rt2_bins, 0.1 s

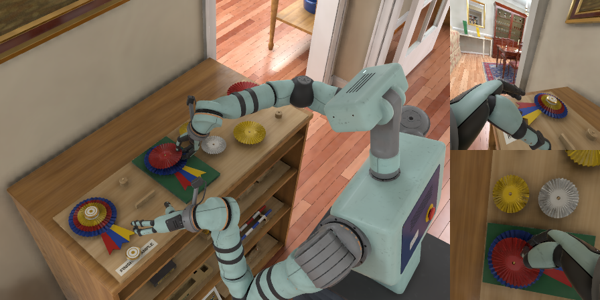R 659 120 65, 68 57 -47, -25 -42 -87, 0, tips 20 58 90, 18 68 105, 3 65 106. L 520 349 110, 83 -18 -53, -21 -98 0, 81, tips 13 9 104, 18 -88 105, 4 -88 105. Base. Camera -32 780 1073, 41 -55 -73, -80 -60 1

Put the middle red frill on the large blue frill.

0 128 128 128 128 128 128 255 128 126 129 128 129 128 128 129 128 128 128 128 128 128 127 0 128 128 128 128 128 128 128 128 128 128 128 128
